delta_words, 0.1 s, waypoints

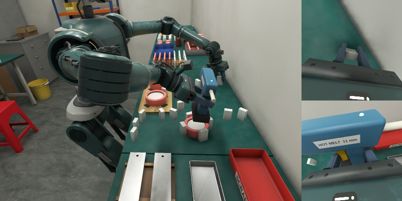R 176 336 527, 86 50 -9, -10 0 -99, 58. L 385 480 965, 36 93 8, 57 -15 -80, 31. Base. Camera 513, -4 52 85, 100 8 0

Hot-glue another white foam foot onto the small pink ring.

R left 1 up 1 tipaway 0 close 2 L left 1 tipaway 0 close 3 B500500500
